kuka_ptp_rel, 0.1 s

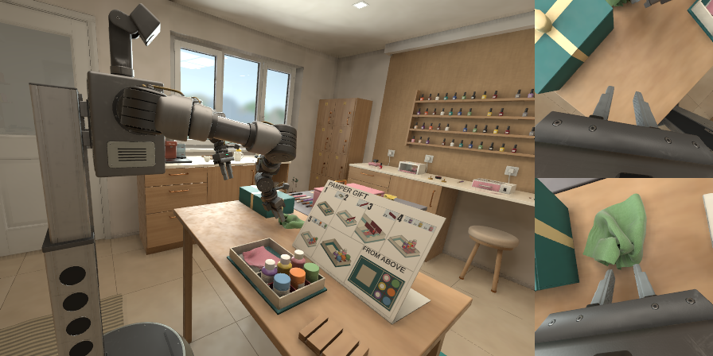R joints 82 19 -113 86 -52 -34 154, 633 -153 48, 50 -1 -86, -2 -100 0, 34. L joints 99 27 -106 117 -58 -7 117, 490 94 194, 16 -30 -94, -88 -48 0, 35. Torso joints 806. Base. Camera -50 -936 466, 59 78 -22, 80 -59 8

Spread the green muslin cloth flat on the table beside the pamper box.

R: PTP_REL {A1 -0.60, A2 -0.35, A3 -0.11, A4 -1.43, A5 0.95, A6 0.30, A7 -1.08}
